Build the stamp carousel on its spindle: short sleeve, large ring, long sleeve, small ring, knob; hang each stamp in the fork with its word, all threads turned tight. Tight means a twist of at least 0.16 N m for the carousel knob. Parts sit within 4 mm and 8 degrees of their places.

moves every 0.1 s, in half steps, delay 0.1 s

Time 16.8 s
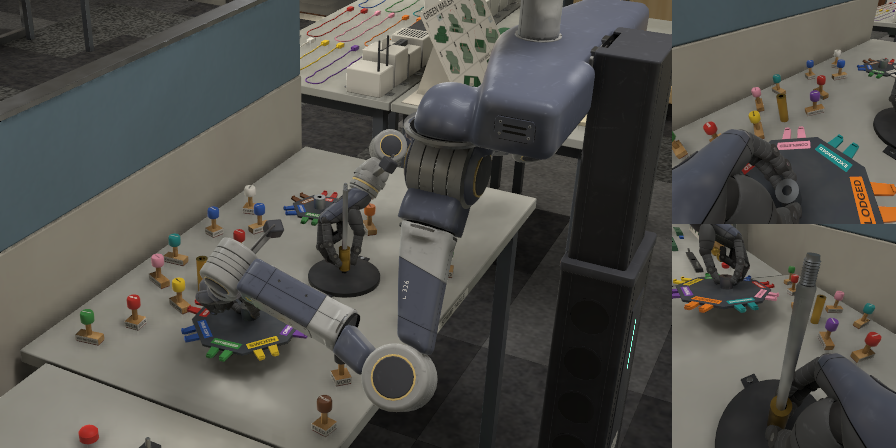C528 R508741666511588454402501478013t516531624i524559626m506559625r490543556l478541551e603697716 L467730605536588533568500426018t515470624i524438625m505437625r490457556l478458551e527707527

R502498502
hold
Rt500508498i499495498m500497499 L504486504500506500500
Rt500499500i500499500m500499500 L508464510500516502500
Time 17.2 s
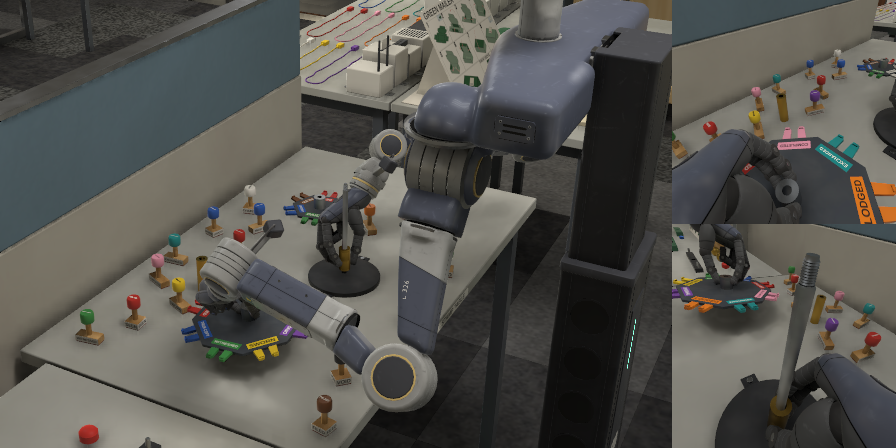C528 R508741666511588454402501478013t516531624i524559626m506559625r490543556l478541551e603697716 L467730605536587532567500426018t515470624i524438625m505438625r490457556l478458551e527707527

Rt500498500i500501500m500501500 L512438518500526502500
Rt500498500i500502500m500503500 L516416524500536502500
R502492510t500497500i499503500m500504500 L518404528498544502500e400440491
R496480530t500493500i500510499m500510500r500499502l500499501e496484516 L520400530500546502500e398432501
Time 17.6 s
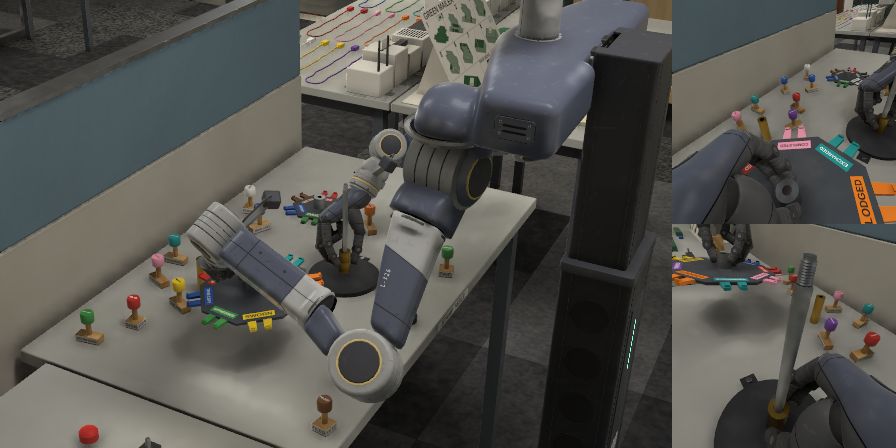C528 R508741666511588454402501478019t516528624i524562626m506561625r490543556l478541551e603697716 L469715609541588523549500413018t515470624i524438625m505438625r490457556l478458551e515701525

R498466552t499492500i499513499m500511500r500500504l501497503e498474522 L522400534500546502500e404432517
R506454566502500500500t499495500i500509499r500499504l501498505e510470522 L524404536500546502500e408432531
R522446576506500502500i500503500e526466520 L532414546500550502500e414436547
R539442582508500502500r500497504e542462516 L542428560502552504500e420444566
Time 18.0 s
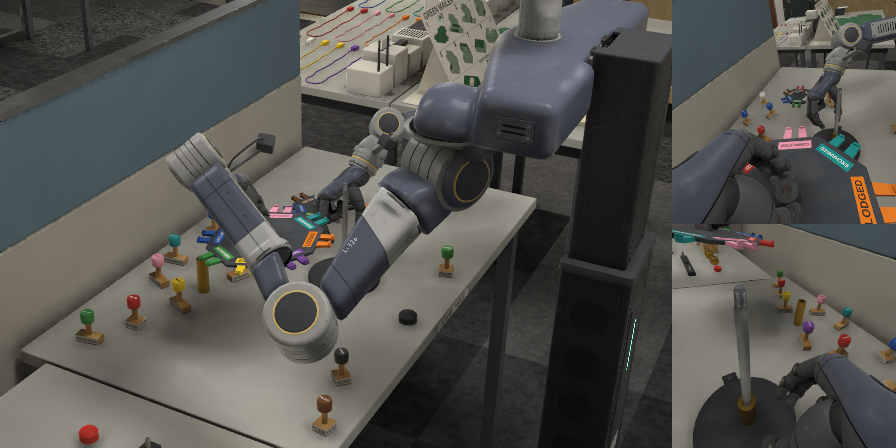C528 R509731681511589456402501478038t515520624i524574625m506573625r490542560l479539555e606690721 L475692618545589504509500400018t515470624i524438625m505438625r490457556l478458551e489682531

R551438588510500502500r500498505l500500502e550462512 L552446572502552504500e430454580
R555436590510500502500e550460510 L558468580502550502500e441464592
R553436590510500502500l500500502e546458508 L559486584502548502500e453472600
R553436592510500502500r500500501e542458506 L561496586502546502500e465476606
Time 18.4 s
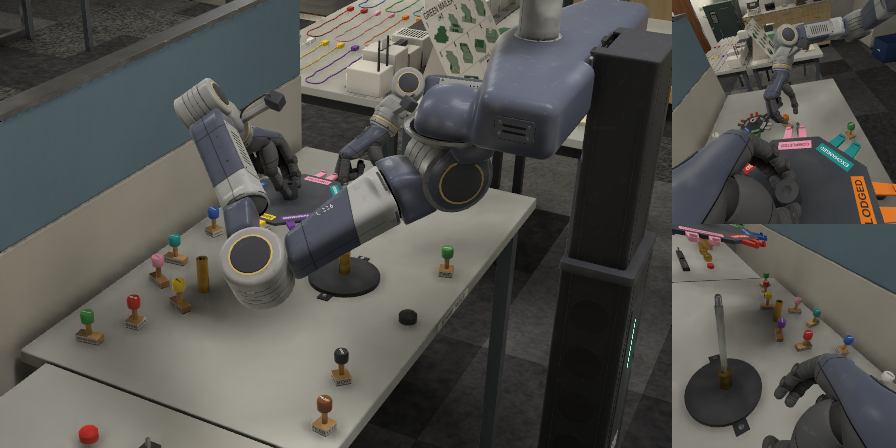C528 R519719698509592462402501479038t515520624i524573625m506573625r490540565l478539557e615684723 L485685633542590490475501403017t515470624i524438625m505438625r490457556l478458551e478675545

R553436590510498502500l501500502e536460504 L561502586502544502500e475478610
R553436590510498504500e532460504 L561506584502544502500e485478614
R553436588510500502500e526460504 L561512582502544502500e495482616
R551438584510500502500e520462506 L562518580504544502500e509484616
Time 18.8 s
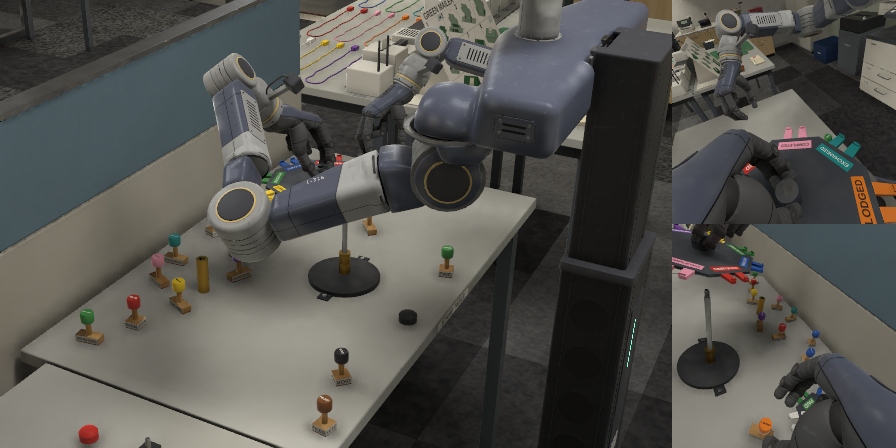C528 R530705719507595469402500478038t515520624i524573625m506573625r490540566l479539559e624675723 L498686651535591477443501418017t515470624i524438625m505438625r490457556l478458551e472670569

R542448570508500502500e512466506 L554520568504538502500e515486600
R530462550506500502500 L538516548502528502500
R518478526504500500500 L522510526502516500500
R508490506 L508504508502506500500
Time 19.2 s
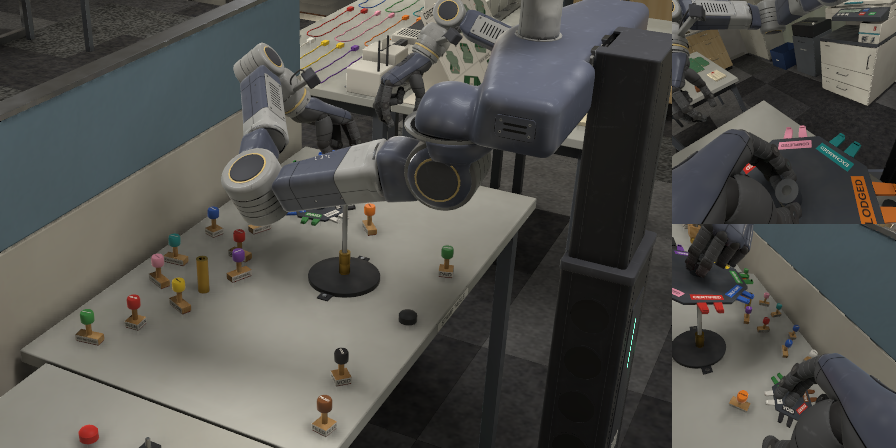C528 R538695734505596474402499479038t515520624i524573625m506573625r490540566l479539559e627668724 L508690665527592470424501435017t515470624i524438625m505438625r490457556l478458551e475667591

hold
R500498496
hold
hold
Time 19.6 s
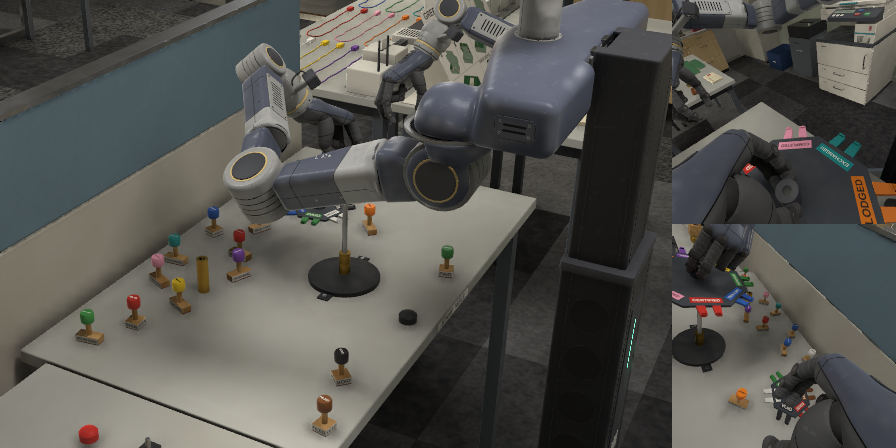C528 R539695734505597474402500478038t515520624i524573625m506573625r490540566l479539559e628667724 L508691666527592470423502436017t515470624i524438625m505438625r490457556l478458551e475667593

hold
L502496496
L500496494
hold
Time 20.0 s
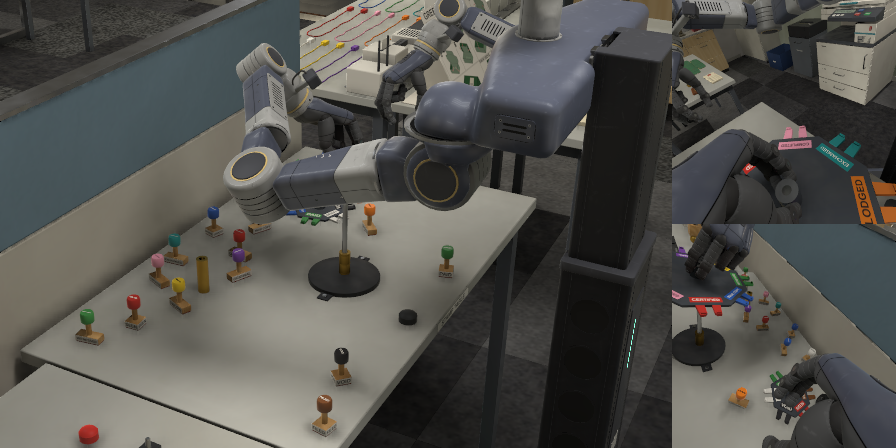C528 R539695735505596474402500478038t515520624i524573625m506573625r490540566l479539559e628667724 L508691666527592470423502436017t515470624i524438625m505438625r490457556l478458551e475667593

R500498496
hold
L502498498
L502504496504498502500
L500510496506498504500
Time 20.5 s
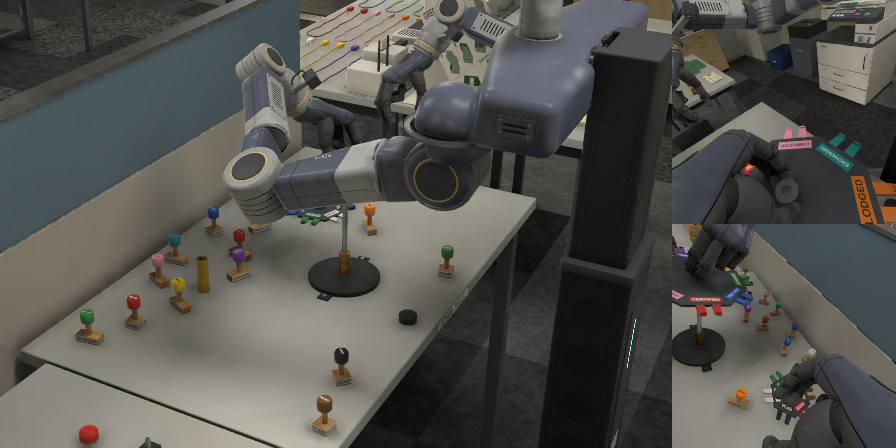C528 R539695734505596474402500478038t515520624i524573625m506573625r490540566l479539559e628667724 L508691666527592470423502436017t515470624i524438625m505438625r490457556l478458551e475667593

L500514496506498504500
L500516496
L500518496
L502520496
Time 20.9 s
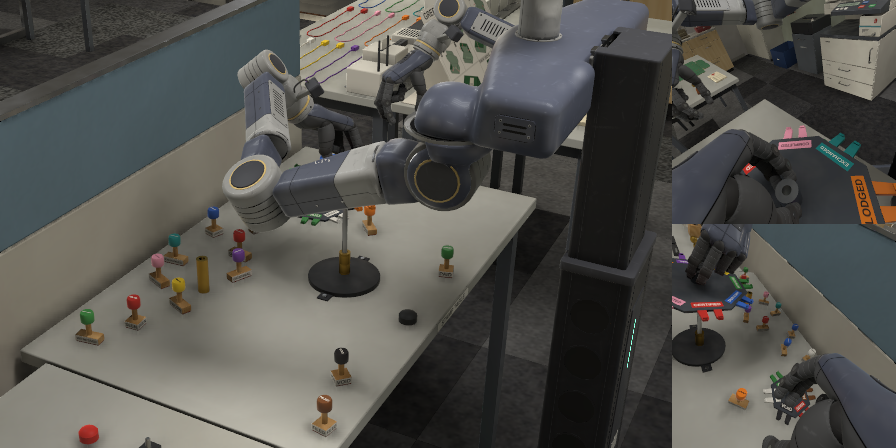C528 R539695734505597474402500478038t515520624i524573625m506573625r490540566l479539559e627667724 L508694666525593474424502435017t515470624i524438625m505438625r490457556l478458551e475669590

L500522498
L500528498
L502546496e506520494
L502562498e508524494
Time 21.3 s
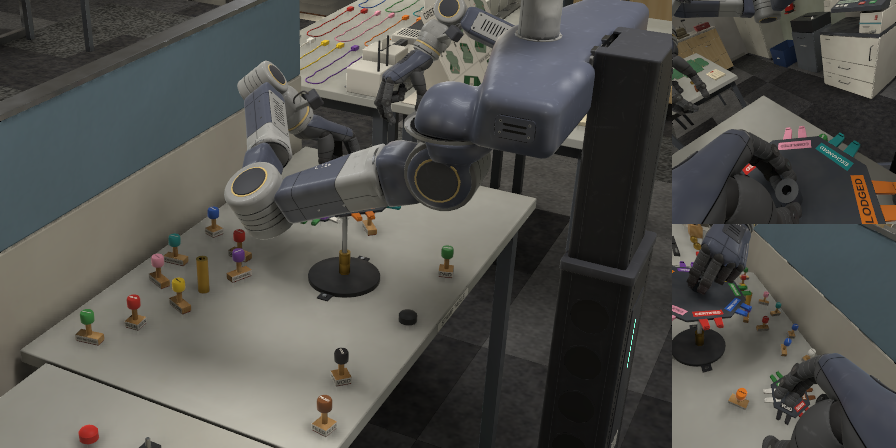C528 R539695734505597474402500478038t515520624i524573625m506573625r490540566l479539559e627667724 L508700665525593474424502435017t515470624i524438625m505438624r490457556l478458551e476673590

L502570498e510528494
L502570498e512530496
L502570496e514530496
L502568498e514528498
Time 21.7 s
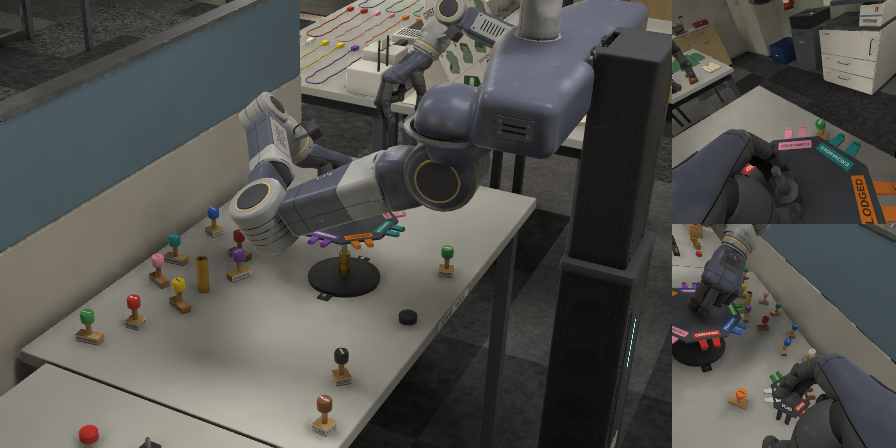C528 R539695734505597474402500478038t515520624i524573625m506573625r490540566l479539559e627667724 L508715665525593474424502435017t515470624i524438625m505438624r490457556l478458551e478679588

L502554498e512522500
L502540498e510514502
L502526498
R502500496 L502516498
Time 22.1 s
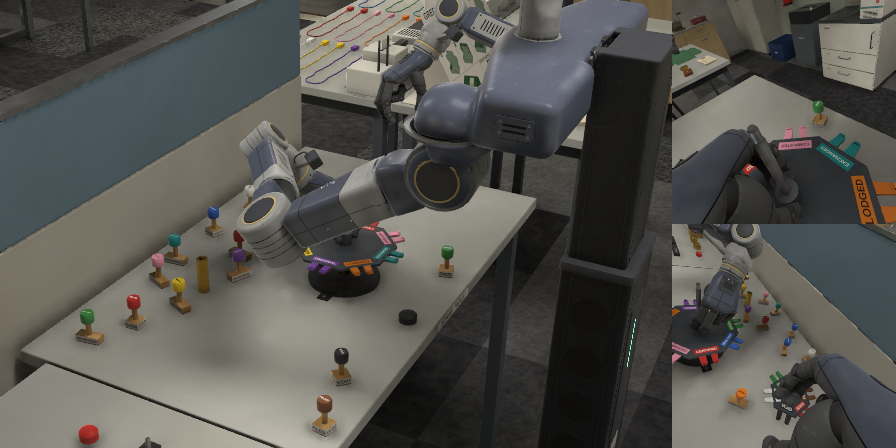C528 R539695734505597474402500478038t515520624i524573625m506573625r490540566l479539559e628667724 L508728665525593474424502435017t515470624i524438625m505438624r490457556l478458551e481684588

L502506496
L502500498
L502498498
hold
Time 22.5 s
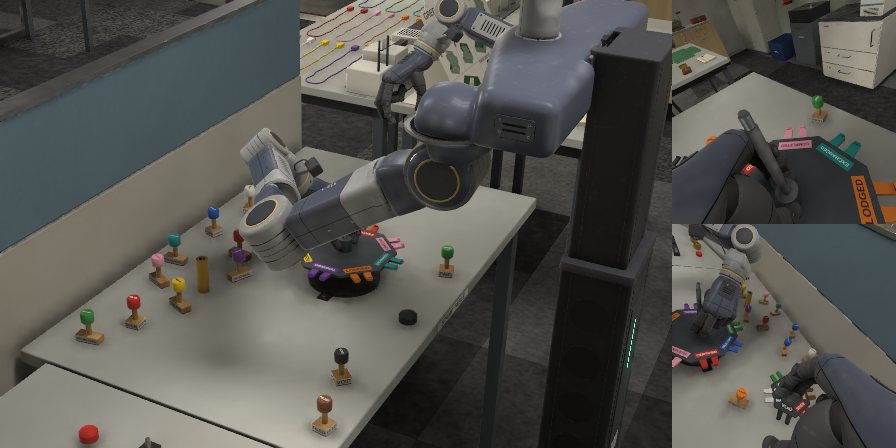C528 R539695734505596474402500478038t515520624i524573625m506573625r490540566l479539559e628667724 L508730665525593474424502435017t515470624i524438625m505438624r490457556l478458551e482685588

R500500498t500498500i500502500m500503500 Lt500489497i499505498m501505498
R492508500502510500500 Lt500496499i500502499m500502499
R480520500502522500500m500502500 Lt500501500i500499500m500499500
R468534502502536500500 Lt500502500i500498500m500498500
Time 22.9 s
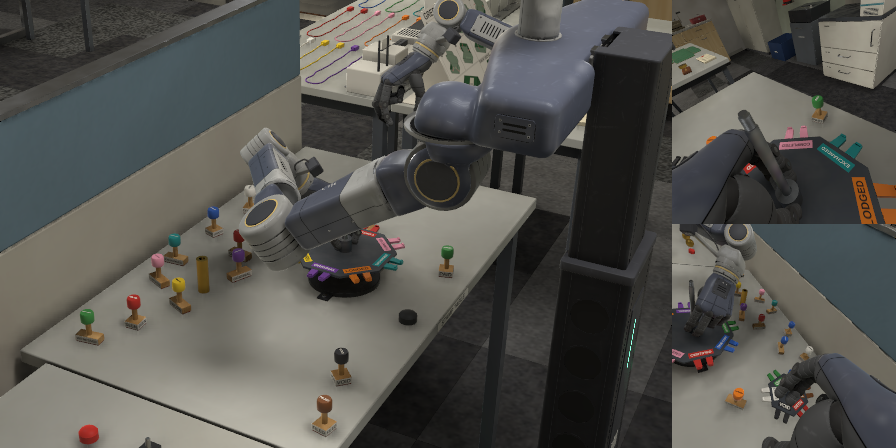C528 R537697735504597475401500484042t515519624i524575625m506575625r490540566l479539559e628668724 L508730666525593474424502435019t515472624i524438625m505438624r490457556l478458551e482685588

R458544504504548500500e504516492 L498498498t500503500i500496500m500497500
R454550504504552500500e502514494 L488488512t500503500i500496500m500496500
R452552506504554500500e494516498 L476476524t500506500i500492500m500492500r500502504l501501504
R450552506504556500500e486516502 L464472528500496500500m500493501l500501503
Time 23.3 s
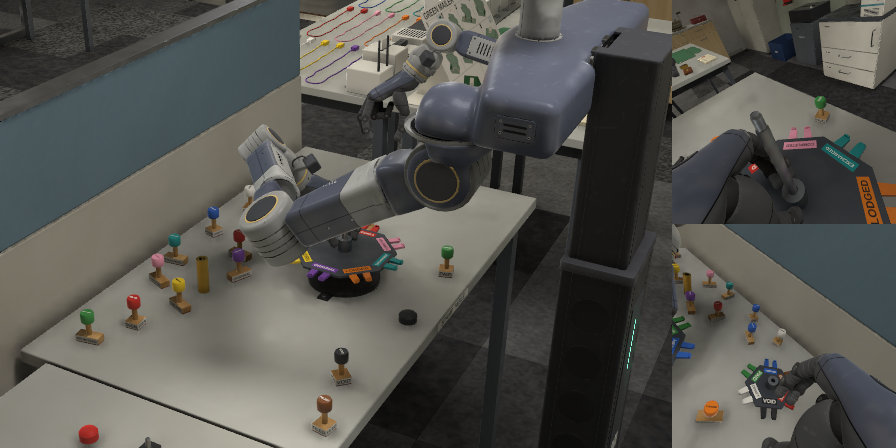C528 R526709736495597477403501524042t515518624i524575625m506576625r490540566l479539559e628672722 L505728668525593474424502435029t514476624i524432625m505432624r490458557l478459552e481682591

R450552504504554500500 L452474522500490500500i500495500m501495501r500502506l501502506
R450552502504554500500 L440486502498478500500l500501503
R450550504506556498500 L428498480498466498500r500500504l500500503
R448550502506556498500 L412504465498456498500m500499500r500500502l500500502e484506442
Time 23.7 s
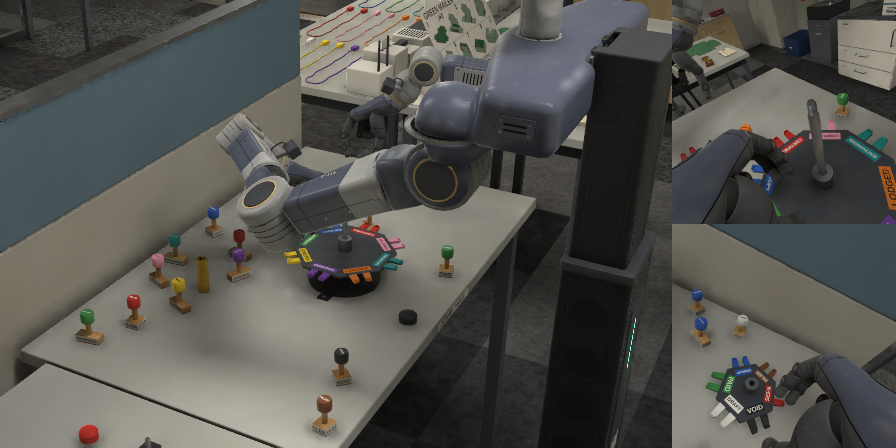C528 R516719738488598482418501557042t515518624i524575625m506576625r490540566l479539559e623676723 L495724671528593476433502426037t514479624i524427625m506427625r490460562l478461557e480679593

R448550502504554498500 L402504461498450498500r500500502e484502436
R450550504502552498500 L398506459498448498500r500500502
R456546506502550498500 L398506459498448498500l501500501
R468536504502538498500 L400506459498446498500
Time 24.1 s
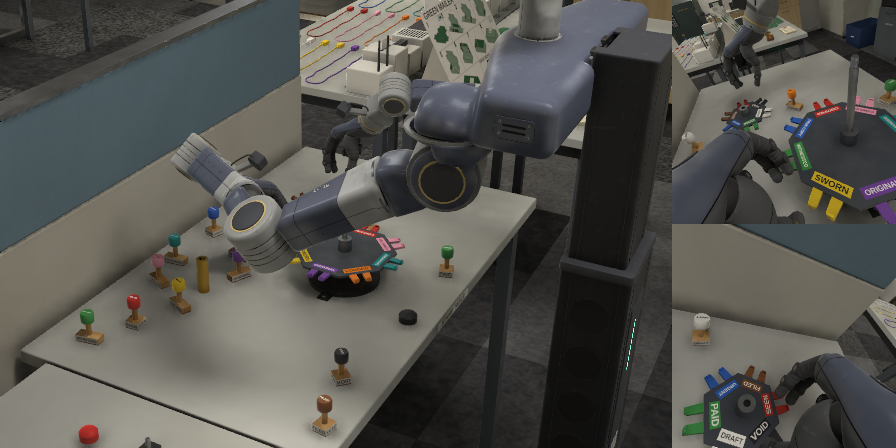C528 R504730740484598489447501585042t515518624i524575625m506576625r490540566l479539559e608685724 L473726663537592487465501406038t514480624i524427625m506427625r490459565l478461559e477680579

R478524500502526498500 L400506459498446498500
R490510500502514500500 L400506459500448498500e496496462
L400506459500448498500
L404504459500450498500
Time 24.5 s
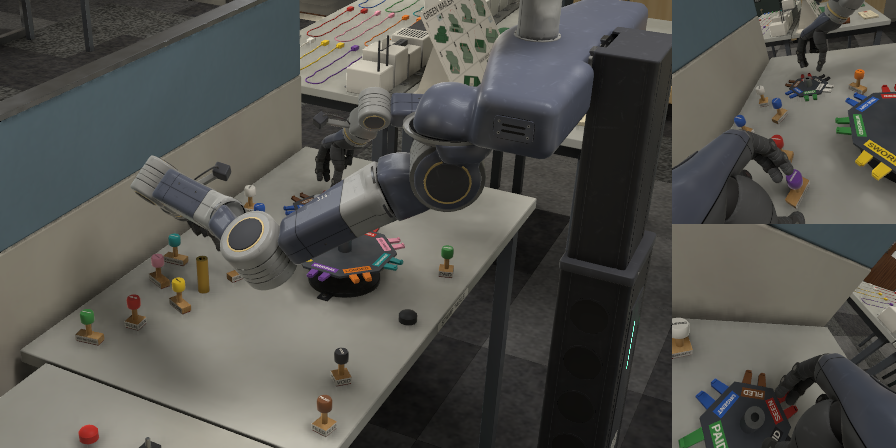C528 R500735740484598493462500592042t515518624i524575625m506576625r490540566l479539559e598690722 L451727655542591503505501400038t514480624i524427625m506426625r490459566l479461559e477681569

L414504463500454498500
L434504474500464498500
L456502482500476498500
L480500490
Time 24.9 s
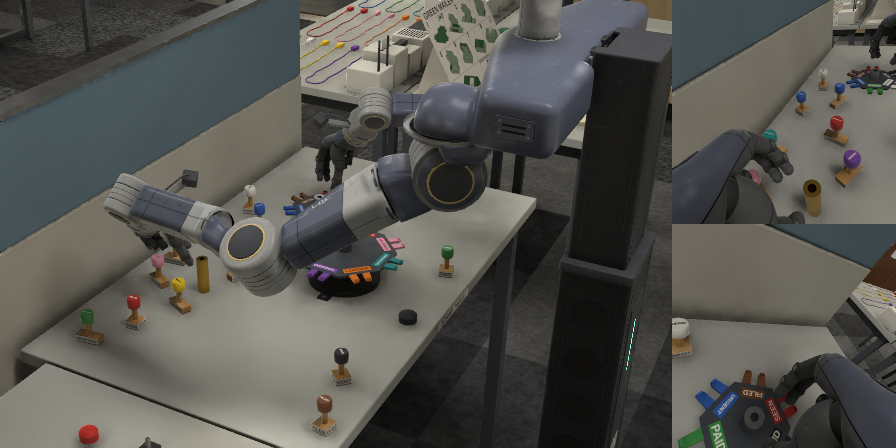C528 R500735740484598493462500592042t515518624i524575625m506576625r490540566l479539559e598690722 L432728649541590517537500407038t514480624i524427625m506426625r490459566l479461559e477681564

hold
L504498500500500502500
hold
hold
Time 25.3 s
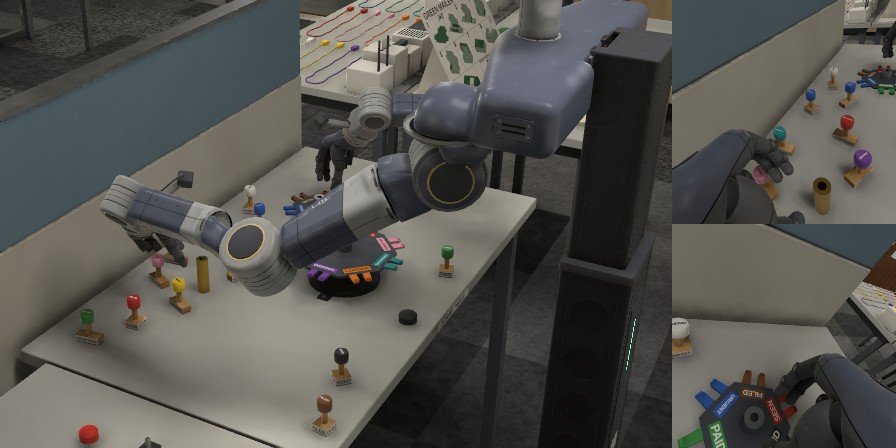C528 R500735740484598493462500592042t515518624i524575625m506576625r490540566l479539559e598690722 L432728648540590517538500408038t514480624i524427625m506426625r490459566l479461559e477681563

L514514504500500500500t501497500i500503500m500504500
L526532510t501496500i500504500m500505500
L532544512t500496500m500505500
L536548512t500496500i500503500m500505500e512522500
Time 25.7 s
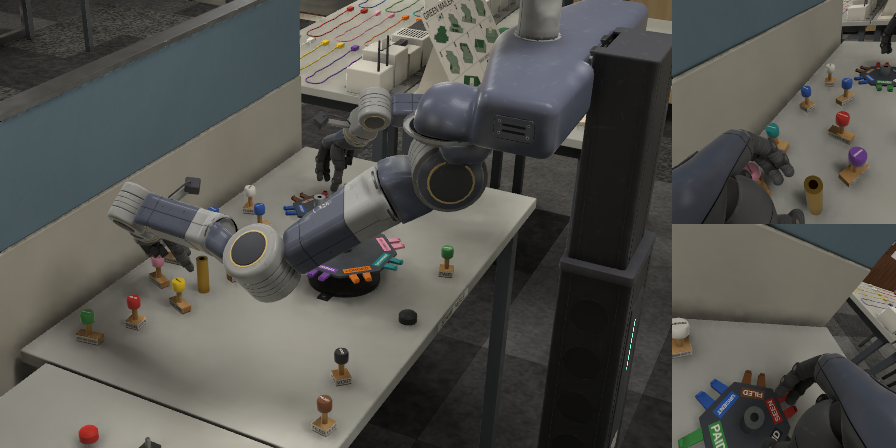C528 R500735740484598493462500592042t515518624i524575625m506576625r490540566l479539559e598690722 L435733650540590517538500408031t515477624i524430625m506431625r490459566l479461559e478684563

L534544510i500503500m500505500
L524534508t500497500i500503500m500505500
L514518504t500497500i500503500m500505500
Lt500497500i500503500m500505500
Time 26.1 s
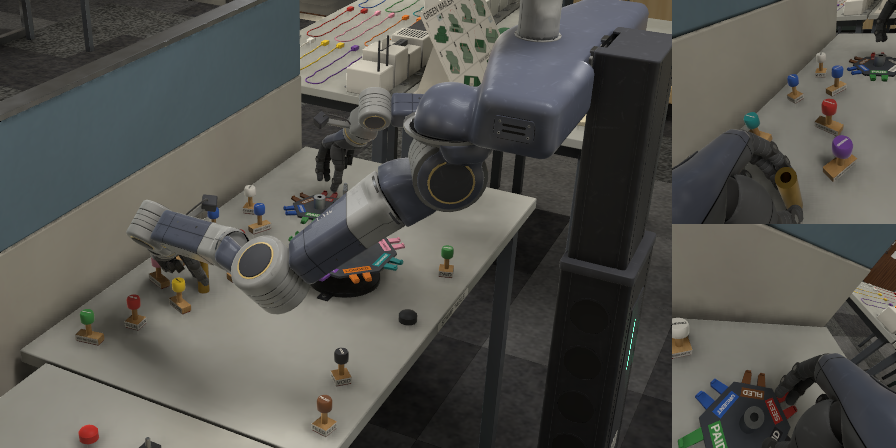C528 R500735740484598493462500592042t515518624i524575625m506576625r490540566l479539559e598690722 L441742652540590517538500408023t515473624i524434625m506437625r490459566l479461559e481688563

Lt500496500i500503500m500501500
Lt500499501i500503501m500499500
Lt500501500i500503500
Li500505500
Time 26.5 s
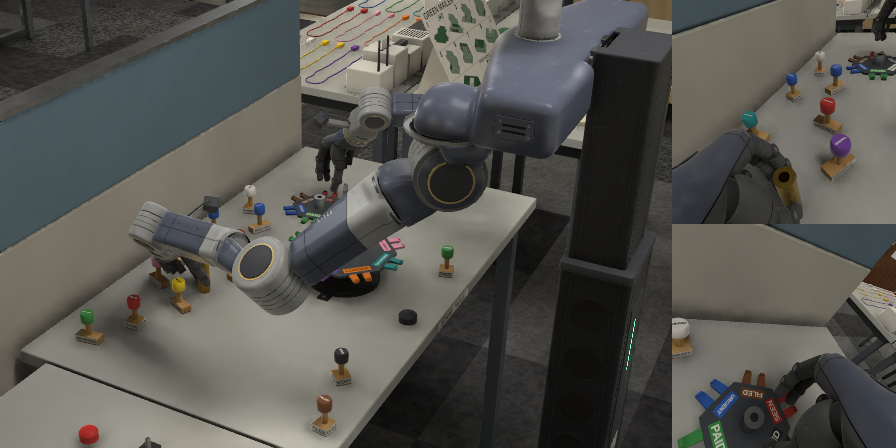C528 R500735740484598493462500592042t515518624i524575625m506576625r490540566l479539559e598690722 L441742652540590517538500408019t515471625i524438625m506438626r490459566l479461559e481689563

Li500505500
L502496498t500496499i499501499m500502499
L502478498t501490498i499502498m500504498r500500499l500500499
L502458498i499502499r500500497l500500497
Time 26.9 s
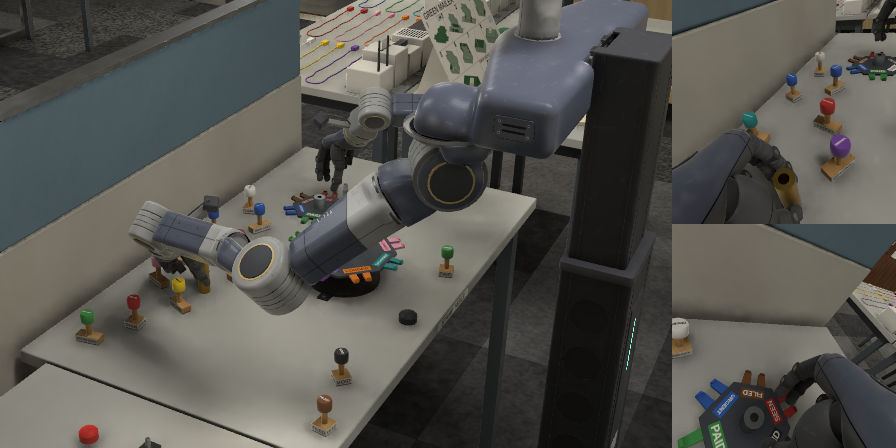C528 R500735740484598493462500592042t515518624i524575625m506576625r490540566l479539559e598690722 L441742652540590517538500408017t515471624i524440625m506439625r490459566l479461559e481689563

L502452498i499503499m500504498
L502456498t500492498i499504499m500506498r500500497l501500497
L500472498t500490498i499505499r500500497
Lt500488497m500507498l500499498
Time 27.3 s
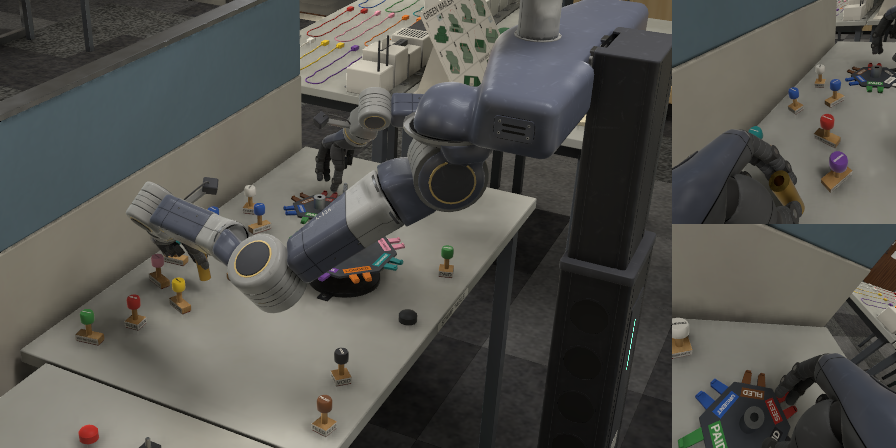C528 R500735740484598493462500592042t515518624i524575625m506576625r490540566l479539559e598690722 L441733652540590517538500408015t515469624i523441625m506439625r490459562l479460556e480686561

Lt501486496i499505498m499507497r500500497l500500498
Lt501485495i499506497m499508496l500500498
L506496500r499499497l500499498
L520484502t501484495i499507498m500509496l500499498
